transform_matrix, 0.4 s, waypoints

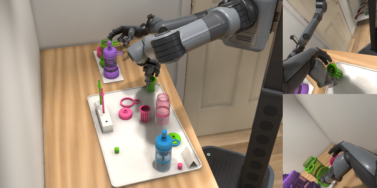R 650 -39 99, 26 93 -26, 96 -27 0, 76, tips 17 0 124, 28 92 125, 6 93 125, -13 40 67. L 406 149 74, 0 1 -100, 6 100 1, 56, tips 17 -11 123, 27 -83 125, 6 -83 124, -13 -40 67. Camera -85 1511 1183, 28 -72 -64, -93 -37 0
right matrix: 0.071 0.964 0.256 0.650 0.247 -0.265 0.932 -0.039 0.966 -0.003 -0.257 0.099; gripper: 0.076; thumb: 0.017 0.000 0.124; index: 0.028 0.092 0.125; middle: 0.006 0.093 0.125; ring: -0.013 0.040 0.067
left matrix: -0.998 0.064 0.005 0.406 0.064 0.998 0.008 0.149 -0.004 0.008 -1.000 0.074; gripper: 0.056; thumb: 0.017 -0.011 0.123; index: 0.027 -0.083 0.125; middle: 0.006 -0.083 0.124; ring: -0.013 -0.040 0.067

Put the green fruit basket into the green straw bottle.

right index: 0.027 0.093 0.125; ring: -0.013 0.040 0.066
left matrix: -0.998 0.063 0.007 0.406 0.064 0.998 0.007 0.149 -0.006 0.007 -1.000 0.063; gripper: 0.055; thumb: 0.017 -0.012 0.123; middle: 0.006 -0.082 0.124
